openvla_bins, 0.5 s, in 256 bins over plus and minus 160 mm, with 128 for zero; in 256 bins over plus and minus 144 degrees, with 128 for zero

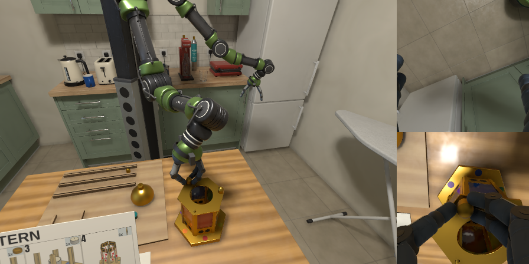R -33 155 612, -1 84 54, 92 -20 32, 12, tips 0 -16 145, 12 13 146, -12 15 146. L 391 -260 1386, -1 84 54, -95 -18 26, 126, tips 0 75 145, 12 -74 147, -12 -74 147. Base. Camera 1484, 1 -84 -54

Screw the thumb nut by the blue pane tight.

129 128 128 129 83 99 20 128 130 129 128 126 129 128 124 128 128 128 128 128 128 128 255 128 128 128 128 128 128 128 128 128 128 128 128
